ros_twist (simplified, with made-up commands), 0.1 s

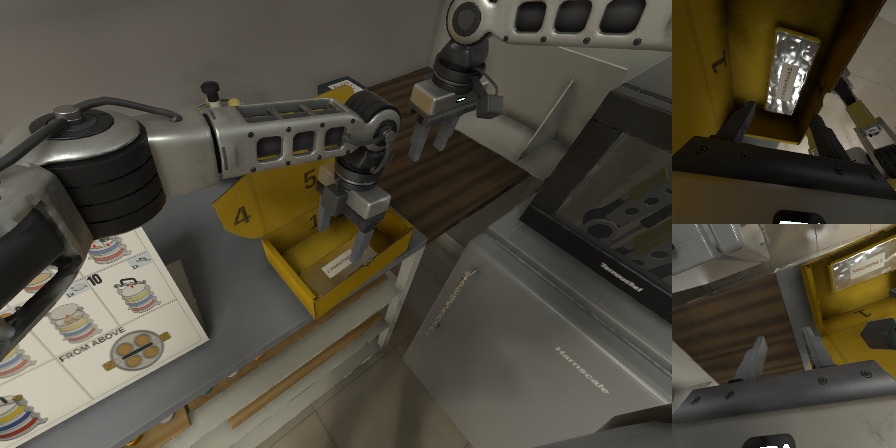R 531 -254 192, 7 5 -100, -36 93 2, 50. L 422 -74 105, -13 20 -97, -87 -49 1, 77. Base. Head -10 50. Camera 116 -14 517, 63 -11 -77, -17 -98 0

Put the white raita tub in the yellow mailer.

right_twist: {linear: {x: 0.000, y: 0.000, z: 0.000}, angular: {x: 0.00, y: 0.00, z: 0.00}}
right_gripper: {position: 0.050}
left_twist: {linear: {x: -0.103, y: 0.113, z: 0.102}, angular: {x: -0.01, y: -0.05, z: 0.49}}
left_gripper: {position: 0.077}
cmd_vel: {linear: {x: 0.000, y: 0.000}, angular: {z: 0.00}}
head: {pan: 0.00, tilt: 0.00}
